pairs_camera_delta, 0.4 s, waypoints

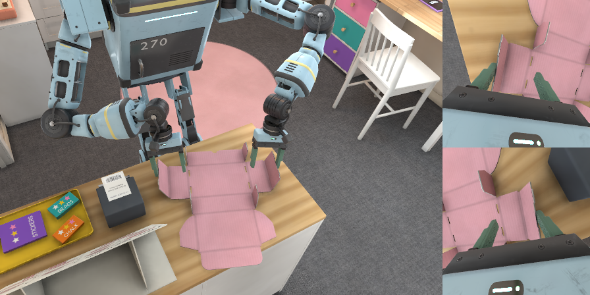R -169 75 1183, 13 88 45, -99 16 -3, 80. L 151 56 1228, -14 90 42, -97 -4 -25, 80. Base. Camera 1034, 7 -64 -77

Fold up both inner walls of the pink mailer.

R: position x=+28 y=+3 z=+11 rotation rx=+0.6 ry=+4.2 rz=-3.2 grip=-40 | L: position x=-30 y=+7 z=+2 rotation rx=-0.7 ry=-4.2 rz=+3.4 grip=-40 | base forward=+0 left=+0 turn_left=+0.0
